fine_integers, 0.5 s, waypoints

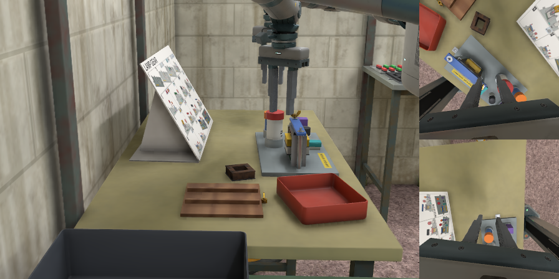R 425 -400 168, 0 0 -100, -97 23 0, 39. L 421 -140 136, 0 0 -100, 79 -62 0, 41. Base. Camera 562 1195 454, 4 -96 -29, -100 -4 0
42521,-40005,16850,19453,-24652,59,3946,42100,-14028,13641,-28246,-13696,64,4108,0,0,0

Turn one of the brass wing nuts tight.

42516,-40103,16803,19456,-24657,46,3946,40370,-17954,13619,-27140,-15852,-93,4080,4,1,-2
